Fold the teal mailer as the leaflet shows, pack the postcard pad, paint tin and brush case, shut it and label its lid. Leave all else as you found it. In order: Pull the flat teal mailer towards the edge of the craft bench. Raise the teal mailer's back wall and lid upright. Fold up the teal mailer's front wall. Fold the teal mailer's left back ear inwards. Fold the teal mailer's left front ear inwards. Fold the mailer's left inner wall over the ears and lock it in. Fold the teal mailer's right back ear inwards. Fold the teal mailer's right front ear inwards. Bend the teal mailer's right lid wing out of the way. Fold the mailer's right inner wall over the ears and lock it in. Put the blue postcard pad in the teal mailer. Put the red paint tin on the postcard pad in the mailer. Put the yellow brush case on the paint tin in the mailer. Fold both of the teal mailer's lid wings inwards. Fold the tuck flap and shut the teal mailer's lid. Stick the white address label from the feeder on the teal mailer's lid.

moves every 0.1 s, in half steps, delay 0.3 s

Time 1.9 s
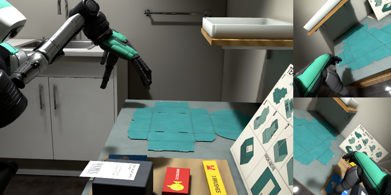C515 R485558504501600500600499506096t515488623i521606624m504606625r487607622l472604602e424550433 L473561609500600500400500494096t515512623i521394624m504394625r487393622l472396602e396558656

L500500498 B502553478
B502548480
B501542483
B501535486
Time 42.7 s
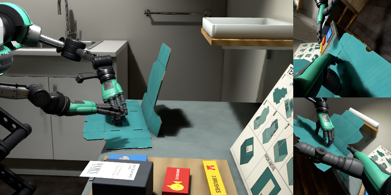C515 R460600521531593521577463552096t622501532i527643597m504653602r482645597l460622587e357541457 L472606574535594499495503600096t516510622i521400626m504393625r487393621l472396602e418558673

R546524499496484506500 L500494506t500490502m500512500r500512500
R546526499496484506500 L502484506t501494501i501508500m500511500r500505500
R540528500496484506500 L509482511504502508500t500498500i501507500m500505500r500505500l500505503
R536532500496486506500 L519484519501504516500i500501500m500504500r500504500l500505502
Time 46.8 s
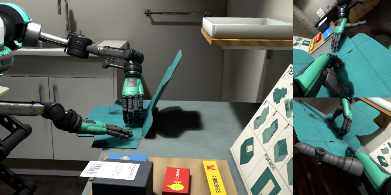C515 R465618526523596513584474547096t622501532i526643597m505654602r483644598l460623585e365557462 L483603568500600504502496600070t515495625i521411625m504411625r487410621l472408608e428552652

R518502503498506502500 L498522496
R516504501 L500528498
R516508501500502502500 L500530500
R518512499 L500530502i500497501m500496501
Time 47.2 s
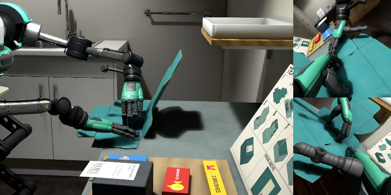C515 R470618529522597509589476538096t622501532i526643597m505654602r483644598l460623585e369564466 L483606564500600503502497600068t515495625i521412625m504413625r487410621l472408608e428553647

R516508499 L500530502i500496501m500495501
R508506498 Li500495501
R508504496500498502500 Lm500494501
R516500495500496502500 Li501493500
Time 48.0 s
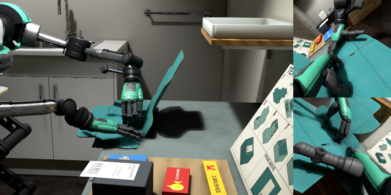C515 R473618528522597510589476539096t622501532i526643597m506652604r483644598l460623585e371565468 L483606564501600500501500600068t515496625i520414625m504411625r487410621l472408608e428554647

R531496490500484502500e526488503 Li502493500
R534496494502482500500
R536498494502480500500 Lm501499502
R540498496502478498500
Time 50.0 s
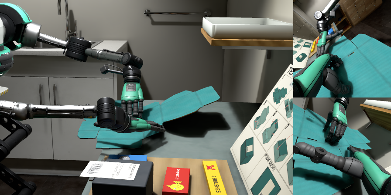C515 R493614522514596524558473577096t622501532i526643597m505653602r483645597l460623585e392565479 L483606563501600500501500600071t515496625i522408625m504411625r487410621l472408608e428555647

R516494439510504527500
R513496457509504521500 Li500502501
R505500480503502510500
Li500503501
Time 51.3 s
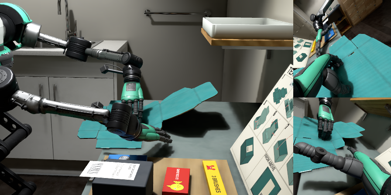C515 R494612506494595532564479574096t622501532i526643597m504653602r482644598l460623585e405559487 L483605564501600501501499600069t515496625i521413626m504410626r487410621l472408608e428554648

L477458521486450497500
L471472524482444497500
L465486522482442495500
L457494518484442493500
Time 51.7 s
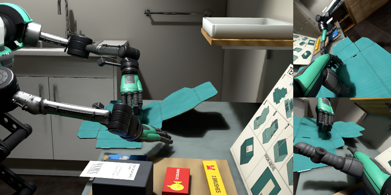C515 R495612506494594532564479574096t622501532i526643597m504653602r482644598l460623585e405559487 L481598565501600500489500599071t515496625i521411626m504409627r487410621l472408608e428551654

L445502515486442491500
L435504514487442489500
L427506514487442487500
L421508511487442483500
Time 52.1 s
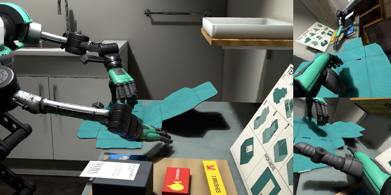C515 R495612506494594532564479574096t622501532i526643597m504653602r482644598l460623585e405558487 L473593570509599489445514582070t515496625i521411626m504410626r487410621l472408608e420553674

L413512511489444481500
L403516508491444481500
L407516507493448482500
L442510503497468488500
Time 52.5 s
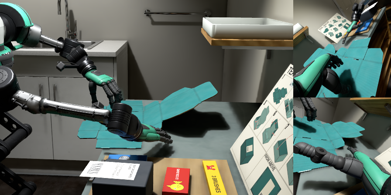C515 R495612506494595532564479574096t622501532i526643597m504653602r482644598l460623585e405558487 L459594573522596486421527555070t515496625i521411626m504410626r487410621l472408608e414561678

L478504501500488496500
L498504500
hold
hold
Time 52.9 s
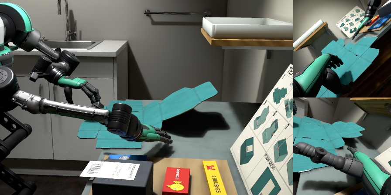C515 R495612506494595532564479574096t622501532i526643597m504653602r482644598l460623585e405558487 L443596574538592489411540524070t515496625i521411626m504410626r487410621l472408608e409574671

L500500500l501503501
Lt507497501i500496499m500499500
Lt535478498i502481496m500487500r500495500l500502501
Lt554452485i503469490m500471499r499482498l497492497
Lt548431466i505459479m500453488r497460488l493482491
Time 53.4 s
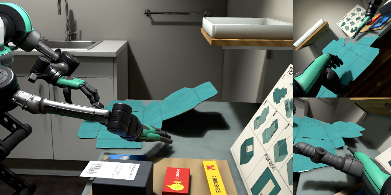C515 R495612506494595532564479574096t622501532i526643597m504653602r482644598l460623585e405558487 L443597574538592490411539523070t515496625i521411626m504410626r487410621l472409608e409574670

Lt513424454i504465477m500452477r496455480l489472481
Lt489444463r496467480l491475480
Li501491491m500486489l494485486
Lt487489494i501497496m500494495r499494493
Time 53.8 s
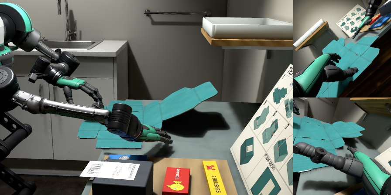C515 R495612506494595532564479574096t622501532i526643597m504653602r482644598l460623585e405558487 L443597574538592490411539523054t575440604i525373611m504371620r486381616l468398604e409574670

Lt493496499l499498497
Lr500498498 B503498502
Lt498499500m500500499 B510494508
B519490514
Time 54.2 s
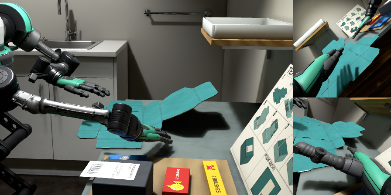C515 R495612506494595532564479574096t622501532i526643597m504653602r482644598l460623585e405558487 L443597574538592490411539523030t559398575i527358598m504348604r482357599l461379587e409574670

Lt501500500 B526486519
B529484522
B528485521
Lt499500500 B522488517
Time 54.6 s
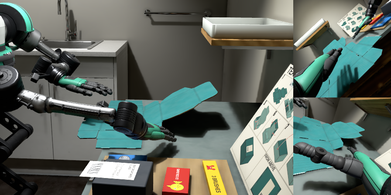C515 R502612508493595532562479576096t622501532i526643597m504653602r483644598l460623585e415558485 L447596574539592491411540521029t556396575i527357597m504347602r482355597l460377585e413574668

Lt498499500 B513493510
Lt498499500
Lt500499500
Lt499500500
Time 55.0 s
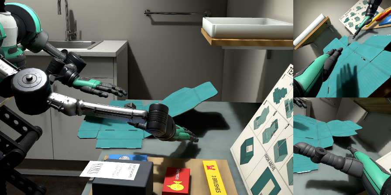C515 R516613510491594532558479579096t622501532i526643597m504653602r482644598l460623585e427558484 L459597573538592494409539516030t557397575i527357597m504347601r482355597l460377585e417574666

Lt501500500
Lt499500500
hold
hold
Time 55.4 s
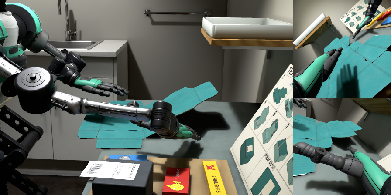C515 R517612511491595531557479579096t622501532i526643597m504653602r483644598l460623585e429558484 L459597574539592494409539516030t556396574i527357597m504347601r482355597l460377585e417574666

hold
R493510518503496490500 L504534500t501500500
R488522537503492480500 L510568501
R485524547505488480500 L514580501
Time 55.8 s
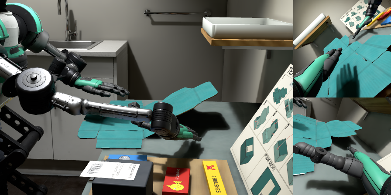C515 R517612510491595531557479579096t622501532i526643597m504653602r482644598l460623585e429558484 L459597574539592494409539516029t555396574i527357597m504347601r482355597l460377585e417574666

R489516549505488484500 L516572501e488510503
R495510550503488490500 L518564503e494506500
R499508550502488494500 L516556503e494506498
R501504550502488496500 L508544500
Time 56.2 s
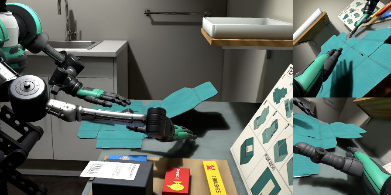C515 R515616518500594534549471582096t622501532i526643597m504653602r482644598l460623585e424565482 L462610574539592494409539516030t556396574i527357597m504347601r482355597l460377585e414578667

R501502550500488498500 L502536500
R501502550500488500500 L500532500
R503496546500488498500 L500530500m500501501
R502474528498492492500 L498526502i500501502m501501502
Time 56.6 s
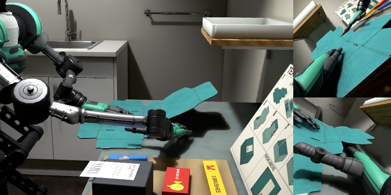C515 R515618527501594535542468585096t622501532i526643597m504653602r482644598l460623585e426566485 L464620574539592494409539515030t556396574i527357597m504347601r482355597l460377585e413579666

R500450508495494488500 Lt501501501r500502503l500499500
R492438494493494486500 Li500503504
R488436493495492488500e483482455 Lt501502502i500504505m501504505r500504505l500501502
R480440493494492492500e486478459 Lt501502503i500505505m501505506l500502502
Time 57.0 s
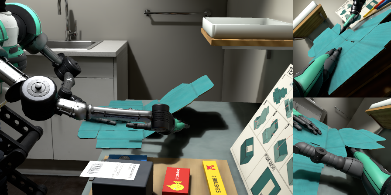C515 R515615537501594534534467588096t622501532i526643597m504653602r482644598l460623585e428566490 L465624573541591492410542515031t555395573i527354593m504344598r482353595l460377584e411580666

R474442493494490498500 Li500505506m501506506r501505505l500503504
R469446490494486500500 Lt502502503m501505506r500504504l500503503
R467454490496484502500 Li500505506m501505506r500505505l500501501
R478472495498490502500 Lt502503503m501505506l501502502
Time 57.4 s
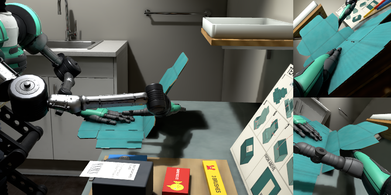C515 R512601535508595529525470592096t622501532i526643597m504653602r482644598l460623585e424561479 L465624573542591492411542515031t555395573i527355594m504344599r482353595l460376585e411580666

Lm501506507r501504505l500501500
R500502500 Lt501502502i500505506r501504505
Li499506506m501506507r501505506
R498498498498498500500 Lt500502502m501507507
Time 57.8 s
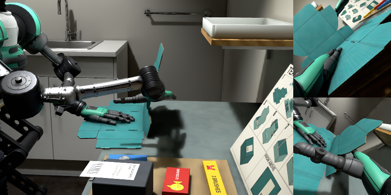C515 R506593533506596527518472594096t622501532i526643597m504653602r482644598l460623585e423559476 L465624573542590492411543515031t555396574i527355595m504345600r482354596l460377585e411580666

R476484493494488502500 Li499506506l500499500
R454474491490480501500 Lm501507507
R446484501482484503500 Lt501501502i499506507r500505506l500500501
R449506513476494503500 Lt502501502m501507508l500501501
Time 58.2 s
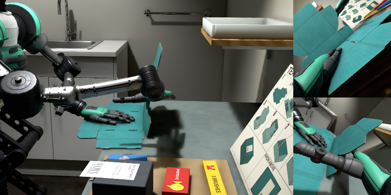C515 R505593533505596526516473595096t622501532i526643597m504653602r482644598l460623585e422558475 L465623573543590492411543515031t555396574i527356596m504346601r483355597l460378585e411580666

R461528520474498502500
R471542520474500504500 Lt501501502
R475548513476502505500i501500500 Lt502502502
R476548507478502503500 Li500507507
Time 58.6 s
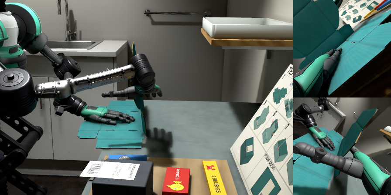C515 R495590533502599515508485599096t622501532i526643597m504653602r482644598l460623585e419557471 L465623573543590492411543514031t555396575i527356596m504346601r482355597l460377585e411580666

R474538504484504501500e493498490 Lm501508508r501505505
R474522506488504501500 Lt502502501
R476516505490504501500
R476516505492502502500 Lt502501501
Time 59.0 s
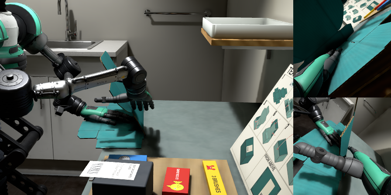C515 R488601535500600496510504599096t622501532i525645595m504653602r482644598l460623585e418557470 L465623573543590492411544514030t555396575i527356596m504346601r482355597l460377585e411580666

R478520505494500502500 Lt503501501
R482524505
R486530503494498502500 Li499507507m502508508
R488532503492496502500 Lt501501501
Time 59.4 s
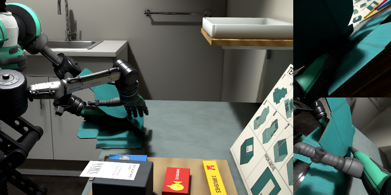C515 R484603535499600491514509599096t622501532i522646594m504653602r482644598l460623585e416557468 L465623573543590492411544515030t555396575i527356596m504346601r482355597l460377585e411580666

R490526503 Lm502508509
Li500507508
hold
hold
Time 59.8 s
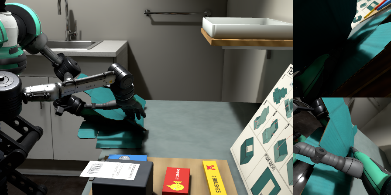C515 R482605535500600493516507598096t622501532i518648590m503655600r482644598l460623585e413557466 L465623573543590492411544514030t556396574i527356596m504346601r482355597l460377585e411580666

R506508502492490504500 Lm502508508
R520494499496488504500
R530484500500488502500
R534476498502490500500 Lm502508509
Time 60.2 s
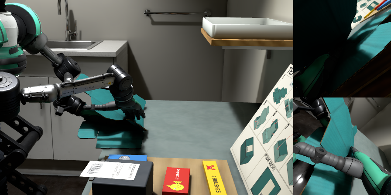C515 R481606535500600494516506599096t622501532i518648590m503655599r482644598l460623585e413558466 L465623573543590492411544514030t556396574i527356597m504346602r482355597l460377585e411581666

R536470498502492498500
R534464498506494498500 Lm501509509
R526460496510496499500 Lm501507507
R516460493516500499500
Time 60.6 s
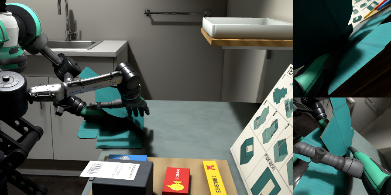C515 R487602535499600498510503599096t622501532i525645595m504653602r482644598l460623585e418557470 L465623573543590492411544514030t557396574i527356597m505346602r483355597l460377585e411581666

R510474493524504501500 Lm501509508
R506494494530508506500 Lm501509509
R506508496529512512500 Lt500501501i499507507
R506512498529516514500e484514495
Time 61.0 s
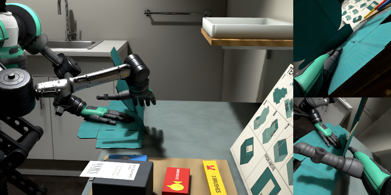C515 R492593535500600507509493599096t622501532i526643597m504653602r482644598l460623585e419557470 L465623573543590492411544514030t556396574i527356597m505346601r483355597l460377585e411581666

R504518500529518516500
R502524500527518518500
R502530502525518517500 Lt500500501
R504530502523518517500 Li499507508
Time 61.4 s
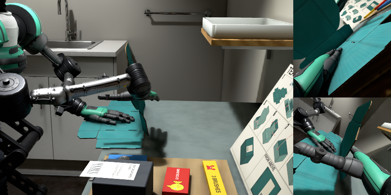C515 R492594535494595529520472594096t622501532i526643597m504653602r482644598l460623585e415560469 L465623573543590492411544515030t556396574i527356597m504346602r482355597l460377585e411580666

R504522500515512511500
R502510500 Li499508508
Lt501501501i500507507
Lm502509510
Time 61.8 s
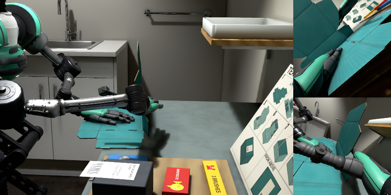C515 R492599536488588546534461585096t622501532i526643597m504653602r482644598l460623585e413565470 L465623573543590492411544515030t556396574i527356597m504346601r482355597l460377585e411580666

Li500508507
hold
Lm502508509
R500500502 Lt500501500m502508508
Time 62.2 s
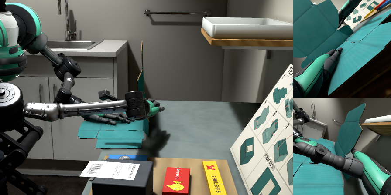C515 R492600536487587548537459584096t622501532i526643597m504653602r482644598l460623585e413566470 L465623573543590492411544515030t556396574i527356597m504346602r482355597l460377585e411580666

Li499507507
Lt500501501i499506507m501509509
Lt500501501m501509509
Lt500500501i499507508
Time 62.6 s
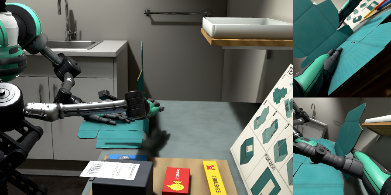C515 R492600536487587548536459584096t622501532i526643597m504653602r482644598l460623585e412565470 L465623573543590492411544514030t556396574i527357596m505346602r482355597l460377585e411580666

Rt496494521 Lt499500501i499508508
Rt496504526 Lt501501501
Rt495511527 Lt499500501i499508508m501510509
Rt491514525 Lt501501501
Rt486520529 Lt502501501i499508509
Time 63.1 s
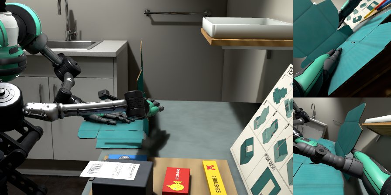C515 R492600536487587548536459584096t621500544i526643597m504653602r482644598l460623585e412565470 L465623573543590492411544515030t555396574i527357597m504346602r482355597l460377585e411580666

Rt483522527 Lt499500501m502510510
Rt482522522 Lm502511511
Rt481524515 Lt500500501i500507508
Rt485516511 Li500508508m502510510
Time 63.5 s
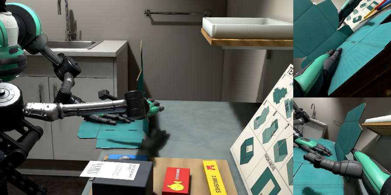C515 R492600536487587548536459584096t609517579i526643597m504653602r482644598l460623585e412565470 L465623573543590492411544515030t555396574i526356597m504347602r482355598l460377585e411580666

Rt489509507 Li500509509
Rt494502505 Lt501501500i500510509
Rt496500503 Li500508508
Lt501501500
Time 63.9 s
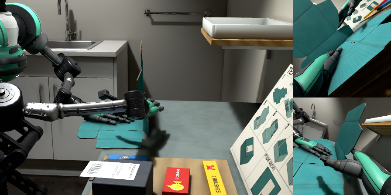C515 R492600536487587548536459584091t588542599i526643597m504653602r482644598l460623585e412565470 L465623573543590492411544515030t555396575i527356597m504347602r482355598l460377585e411580666

Rt501494500 Lt500500501m501510511r500504504
Rt502493500 Lt502501500
Rt503493500 Lt501501501
Rt501495500 Lm501509509
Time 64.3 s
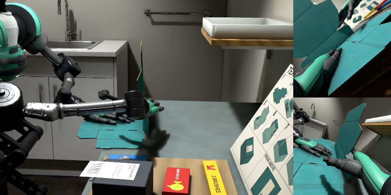C515 R492600536487587548536459584091t583543603i526643597m504653602r482644598l460623585e413565470 L465623573543590492411544515030t555396574i527357597m505347602r483355598l460377585e411580666

Rt501496500 Lt500500501i499508508m501510510
Rt501496500
Rt500498501 Lm501509509
hold
